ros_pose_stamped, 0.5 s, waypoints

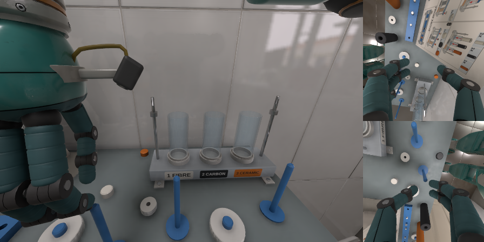R 312 105 953, -5 -1 -100, -97 -22 6, 22, tips 0 -20 146, 12 19 147, -12 19 147. L 435 269 1042, 0 0 -100, 98 19 0, 56, tips 0 37 145, 12 -36 147, -12 -35 146. Base. Camera 201 -4 1076, 92 -4 -39, -5 -100 0
right_pose: {position: {x: 0.3117, y: 0.1051, z: 0.9535}, orientation: {x: 0.780, y: -0.626, z: -0.016, w: 0.023}}
right_gripper: {position: 0.0220}
right_thumb: {thumb_x: 0.0000, thumb_y: -0.0202, thumb_z: 0.1457}
right_index: {index_x: 0.0115, index_y: 0.0189, index_z: 0.1466}
right_middle: {middle_x: -0.0115, middle_y: 0.0189, middle_z: 0.1467}
left_pose: {position: {x: 0.4346, y: 0.2689, z: 1.0422}, orientation: {x: 0.636, y: 0.771, z: 0.000, w: 0.001}}
left_gripper: {position: 0.0559}
left_thumb: {thumb_x: 0.0000, thumb_y: 0.0372, thumb_z: 0.1454}
left_index: {index_x: 0.0115, index_y: -0.0361, index_z: 0.1469}
left_middle: {middle_x: -0.0115, middle_y: -0.0354, middle_z: 0.1463}
base: {forward: 0.0000, left: 0.0000, turn_left: 0.000}

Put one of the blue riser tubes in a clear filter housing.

right_pose: {position: {x: 0.3081, y: 0.1013, z: 0.9400}, orientation: {x: 0.779, y: -0.626, z: -0.017, w: 0.023}}
right_gripper: {position: 0.0222}
right_thumb: {thumb_x: 0.0000, thumb_y: -0.0199, thumb_z: 0.1459}
right_index: {index_x: 0.0115, index_y: 0.0187, index_z: 0.1467}
right_middle: {middle_x: -0.0115, middle_y: 0.0193, middle_z: 0.1468}
left_thumb: {thumb_x: 0.0000, thumb_y: 0.0369, thumb_z: 0.1453}
left_index: {index_x: 0.0115, index_y: -0.0365, index_z: 0.1469}
left_middle: {middle_x: -0.0115, middle_y: -0.0358, middle_z: 0.1464}
base: {forward: 0.0001, left: 0.0000, turn_left: 0.000}
